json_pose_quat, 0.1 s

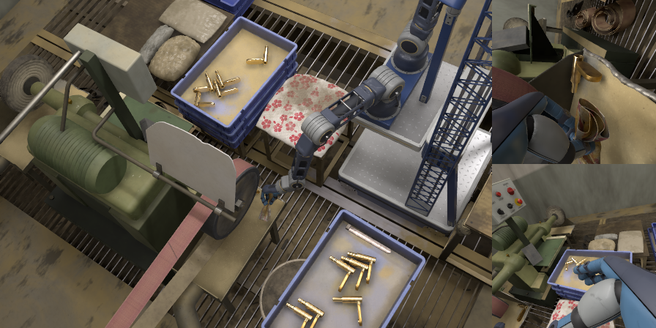R 549 -30 1014, -14 88 -45, 96 1 -28, 81, tips 13 -10 103, 18 89 104, 3 90 105, -11 90 102. L 461 687 434, -3 55 -84, -99 -12 -4, 3, tips 13 -22 104, 17 -38 104, 3 -37 105, -10 -38 102. Camera -182 1349 2620, 34 -31 -89, -83 -55 -12
{"right": {"position": [0.549, -0.030, 1.014], "rotation": [0.449, -0.649, -0.551, -0.271], "gripper": 0.081, "thumb": [0.013, -0.010, 0.103], "index": [0.018, 0.089, 0.104], "middle": [0.003, 0.090, 0.105], "ring": [-0.011, 0.090, 0.102]}, "left": {"position": [0.461, 0.687, 0.434], "rotation": [0.203, -0.721, 0.632, 0.200], "gripper": 0.003, "thumb": [0.013, -0.022, 0.104], "index": [0.017, -0.038, 0.104], "middle": [0.003, -0.037, 0.105], "ring": [-0.010, -0.038, 0.102]}}

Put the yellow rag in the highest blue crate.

{"right": {"position": [0.548, -0.030, 1.014], "rotation": [0.449, -0.649, -0.552, -0.271]}, "left": {"position": [0.437, 0.675, 0.471], "rotation": [0.202, -0.721, 0.633, 0.199], "gripper": 0.000, "thumb": [0.016, -0.055, 0.090], "index": [0.015, -0.020, 0.094], "middle": [0.004, -0.028, 0.100]}}
